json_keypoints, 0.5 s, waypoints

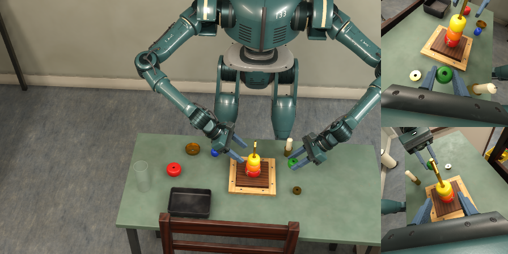R 500 -52 130, 9 73 -68, 99 -13 -1, 62. L 485 139 77, 16 -72 -68, -98 -22 0, 37. Base. Camera 1668 -62 1464, -69 -10 -72, -11 99 -3
{"right": {"points": [488.9, -138.9, 211.8, 459.1, -46.3, 130.4, 540.2, -57.2, 129.6]}, "left": {"points": [465.9, 224.9, 158.1, 457.5, 132.8, 76.5, 513.2, 145.2, 76.6]}, "base": [0.0, 0.0, 0.000]}

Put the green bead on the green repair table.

{"right": {"points": [489.1, -139.1, 211.9, 459.1, -46.6, 130.6, 540.2, -57.2, 129.8]}, "left": {"points": [464.1, 226.8, 123.3, 461.3, 136.2, 41.0, 508.7, 147.3, 41.6]}, "base": [0.0, -0.2, 0.000]}
